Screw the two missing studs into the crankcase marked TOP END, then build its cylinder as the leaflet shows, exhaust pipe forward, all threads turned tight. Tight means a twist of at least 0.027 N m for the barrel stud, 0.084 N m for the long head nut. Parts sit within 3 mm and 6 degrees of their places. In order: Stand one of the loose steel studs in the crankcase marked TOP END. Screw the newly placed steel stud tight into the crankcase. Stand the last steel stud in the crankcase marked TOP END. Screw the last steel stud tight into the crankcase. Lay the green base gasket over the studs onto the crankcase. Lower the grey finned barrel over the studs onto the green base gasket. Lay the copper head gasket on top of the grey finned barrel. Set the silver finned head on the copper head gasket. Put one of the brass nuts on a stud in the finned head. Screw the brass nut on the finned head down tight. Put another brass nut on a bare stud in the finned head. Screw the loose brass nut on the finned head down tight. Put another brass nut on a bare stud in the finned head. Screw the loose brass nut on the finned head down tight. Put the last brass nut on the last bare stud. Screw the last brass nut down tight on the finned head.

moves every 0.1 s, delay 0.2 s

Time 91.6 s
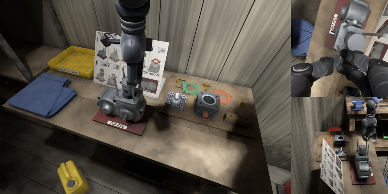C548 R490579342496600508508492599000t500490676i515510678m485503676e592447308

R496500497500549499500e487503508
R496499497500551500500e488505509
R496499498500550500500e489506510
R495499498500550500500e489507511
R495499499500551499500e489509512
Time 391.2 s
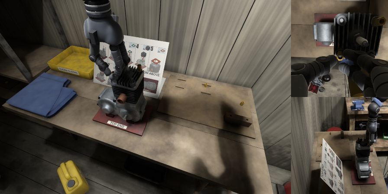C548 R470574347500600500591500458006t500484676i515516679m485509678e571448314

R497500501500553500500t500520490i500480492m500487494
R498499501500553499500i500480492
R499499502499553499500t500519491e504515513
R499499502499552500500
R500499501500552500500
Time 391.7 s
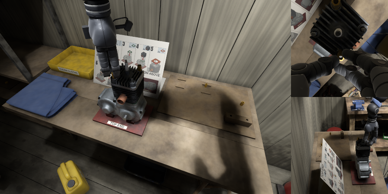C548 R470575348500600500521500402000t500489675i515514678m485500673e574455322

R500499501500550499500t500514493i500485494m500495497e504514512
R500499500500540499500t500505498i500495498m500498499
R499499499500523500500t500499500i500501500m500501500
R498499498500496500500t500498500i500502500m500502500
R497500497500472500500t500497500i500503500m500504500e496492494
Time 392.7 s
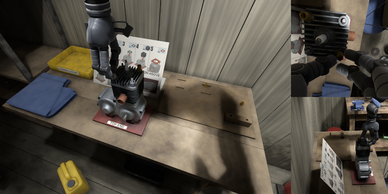C548 R470574349500600500481500402007t500482675i515519678m485506674e575459324

R499499496500447500500i500495500m500498501e497487488
R500498497500448500500i500495500m500497501e497486487
R501499497500447500500t500504500i500494500m500495500
R501499497501451501500t500505500i500499499
R500499497501461501500i500500499m500495500
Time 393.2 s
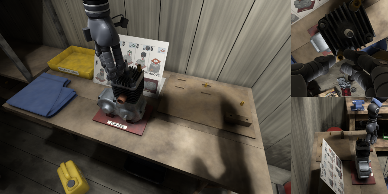C548 R470574347500600500569499427011t500481676i515517678m485514678e572450317

R500499499500479500500t500504500m500495500
R498499500500507500500t500502500e499501501
R497499501500530500500t500508497i500493498m500495498
R497499501500545500500t500512494i500489496m500492495
R497500502499551500500t500515493i500486495m500491495e504515516
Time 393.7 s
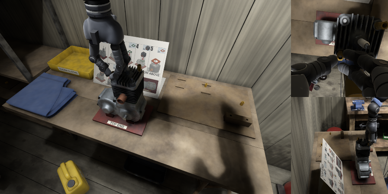C548 R470574347500600500595500468003t500486677i515516678m485508678e571447314

R498500502499553500500t500516491i500485494m500491495
R498499501499553499500t500518491i500483493m500492496
R499499501500553499500t500519489i500482492m500491495e503516514
R499499502500552499500t500519490m500492496
R500499501500552500500t500520490i500481492m500492496e505515512
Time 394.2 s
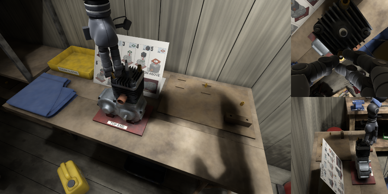C548 R469575348500600499535500406000t500489675i515515677m485501674e574454321

R500499501499553500500
R500499501499549500500t500513494i500488495m500495497
R500499500500537499500t500503498i500497499m500499499e503510508
R499499499500523499500t500499500i500501500m500501500
R498499498500511499500t500497500i500502500m500502500
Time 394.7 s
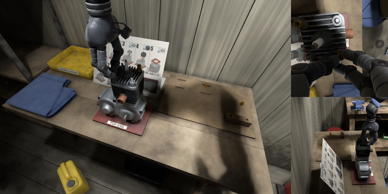C548 R470574349499600499446499416000t500489675i515515677m485500674e576462327

R499499499500503500500t500497500i500504500m500504500
Rt500496500i500506500m500508501
Rt500494500m500514503
Ri500501500m500514503
Rt500497501m500511503
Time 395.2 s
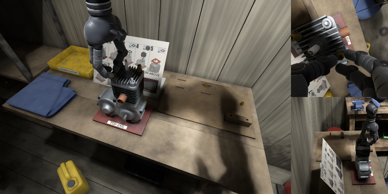C548 R470574349500600500429500429004t500484676i515518678m485504674e577463328

R498499499500488500500
R497499498500472500500e496492494
R496499496501459500500m500502500
R496499495501452500500m500502501
R498499496501448500500e495487489
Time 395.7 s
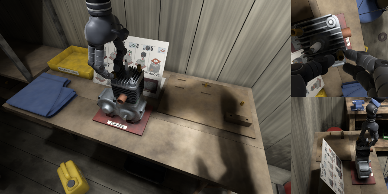C548 R470574349500600499444499417017t500479677i515520678m485518678e576462327

R499499497501447500500e496486488
R499499496500447500500t500505500i500496501m500495500
R499499495500447500500m500494500e496487488
R499499496501447500500t500505500m500494500e496486487
R500499497501448501500t500505500i500494500m500494500e497486486
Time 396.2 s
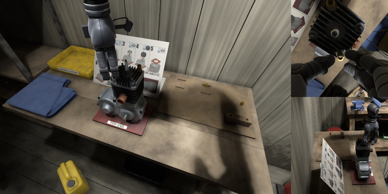C548 R470574348500600500531500405016t500480677i515519678m485519678e573454321

R501499497500448501500t500505500i500497500m500494500
R501499497500458500500t500502500i500498499m500494500
R501499498500472500500t500503499i500495498m500497499
R499499499500495500500t500514493i500487494m500491495
R498499500500517500500t500523487i500479491m500484491
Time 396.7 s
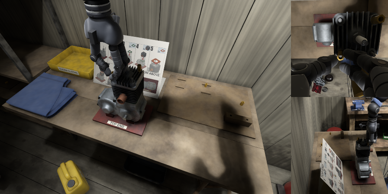C548 R470574346500600500594500465005t500486677i515516679m485510679e571447314

R497499501500534500500t500524487m500485492e503509510
R497498501500543500500t500523488i500478491
R498498501500547500500t500524487i500476490m500490495
R498498501500547500500i500476489e504514513
R499498502499547499500t500524487
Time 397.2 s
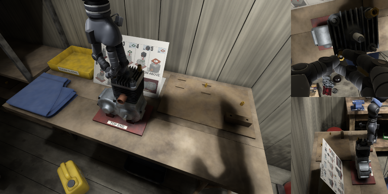C548 R470575347500600500578500438000t500489675i515515678m485500673e572450316

R499499501499547499500i500476489
R499499501500546500500e504513511
R500498501500543500500
R500498500500533500500
R500499500500522499500t500521489i500479491m500492496
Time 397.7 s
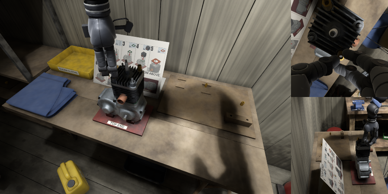C548 R469575348500600500507500400000t500489675i515515678m485499673e574457323

R499499499500512499500t500509496i500491497m500497498
R499498498t500499500i500501500m500501500
Rt500498500i500502500m500502500
R499499498t500497500i500503500m500503500
Rt500497499i500504499m500504500
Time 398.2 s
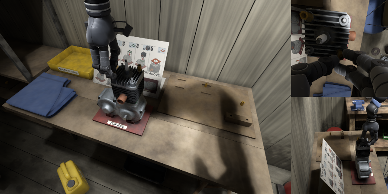C548 R470574349500600500471500404000t500488676i515515679m485500673e575460325

Rt500494500i500506500m500512503
Rt500493501i500503500m500514504
Rt500494501i500501500m500513504
Rt500498501i500499500m500509503
Rm500505501
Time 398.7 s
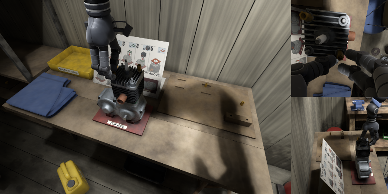C548 R470574349500600500471500404011t500481676i515521678m485510675e575459325

Ri500499500
hold
Rm500501500
hold
R499499499500499500500
R498499499500490500500
R498499498501477500500e498493495
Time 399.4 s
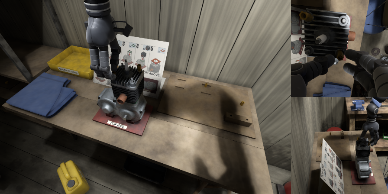C548 R470574349500600500471500404018t500479677i515520678m485519678e575459325

R498499497501465500500
R498499495500458500500e497488490
R499499496500454500500e497488489
R499499496501454500500t500503500i500497500m500498500e498488489
R500499497501454501500t500506500i500495500m500496500e498489489
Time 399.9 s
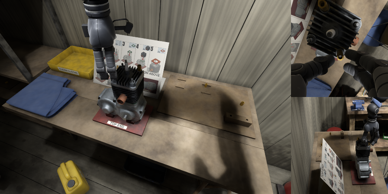C548 R469575348500600500516500401018t500479677i515520678m485519678e573456322

R501499497500453500500i500494500
R501498497500455500500t500506500i500494500m500496501
R500499497500458500500t500506500i500494500m500496501
R500499498501468500500i500499499m500495500
R500499499501479500500t500500499i500499499m500494499e499494494
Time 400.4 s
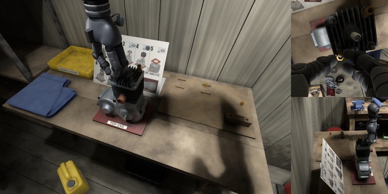C548 R470574347500600500584500446008t500485677i515515679m485516678e571449316

R499499500500502500500m500494500
R498500500499525500500t500511496i500491497m500494498
R497500501499541500500t500522491i500483494m500488494e505513513
R497499502500549500500t500530485i500476490m500482490
R497499501500552500500t500528484i500476489e504514513
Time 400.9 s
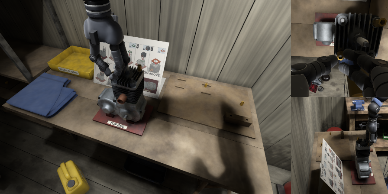C548 R470574347500600500592500460003t500486677i515515679m485508678e571448315

R499499501500553500500i500475488
R499499501499553500500t500526485
R500499501499553499500e504516514
R500499501499552499500
R500499500500552499500e504514512
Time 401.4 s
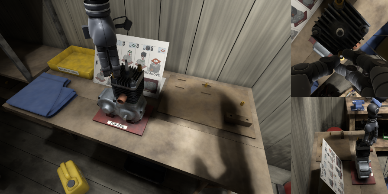C548 R469574348500600500525500403000t500490676i515515678m485500674e574455321

R501499500500551500500
R501499500500542500500
R501499499500528500500t500521489i500479492m500492496e503507506
R502499497500515499500t500508496i500491497m500497498
Rt500498500i500501500m500501500
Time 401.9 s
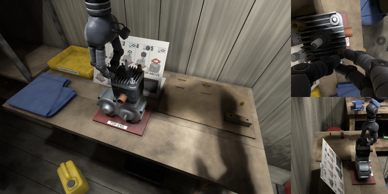C548 R470574350499600500442500418000t500491676i515516679m485500674e576462327

Rt500497500i500502500m500502500
Rt500497500i500503500m500503500
Rt500497499i500504499m500504500
Rt500493499i500506499m500512502
Rt500492500i500503499m500514503
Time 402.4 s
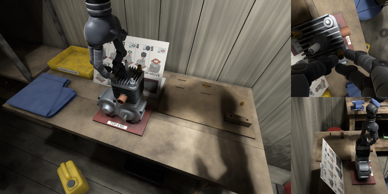C548 R470574349500600500432500427001t500486677i515518679m485502674e576463328

Ri500499500m500513504
Rt500498501i500498500
hold
Rm500502500
hold
